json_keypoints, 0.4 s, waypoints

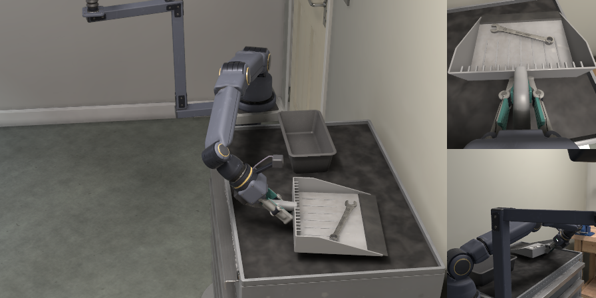R 710 -48 53, 15 70 -70, 98 -22 0, 20. Camera 2077 -414 1106, -84 13 -53, 16 99 -1
{"arm": {"points": [691.7, -131.8, 136.8, 691.0, -43.5, 53.2, 729.6, -52.2, 53.1]}}

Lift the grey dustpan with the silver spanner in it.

{"arm": {"points": [683.2, -135.7, 152.9, 692.5, -48.6, 70.2, 712.2, -53.2, 70.2]}}
